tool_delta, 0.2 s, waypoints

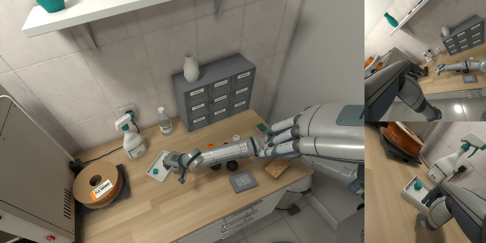R -154 840 466, -14 99 10, -85 -17 50, 28, tips 15 26 122, 21 69 123, 4 69 122, -12 70 119, -27 71 108. L 154 264 146, 0 100 0, 73 0 -69, 93, tips 15 10 122, 21 -103 119, 4 -105 123, -13 -106 119, -28 -102 98. Camera 861, -9 73 68, 99 12 0

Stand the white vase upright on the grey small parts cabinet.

R500499503500501500499t500500501i500501500m500500500r500501500l500500500
